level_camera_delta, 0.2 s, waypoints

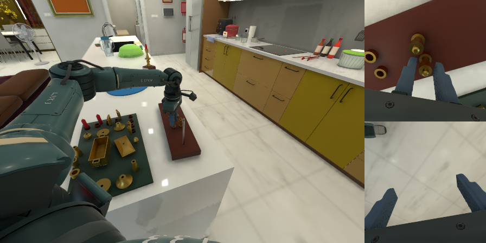R 460 181 231, 1 100 0, 35 0 94, 92. L -40 413 529, -1 100 0, -30 0 -95, 27. Base. Head 32 38. Camera 486, 0 62 79, 100 0 0

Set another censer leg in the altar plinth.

R518535496500492500464 L500475500500500500500 B500500500
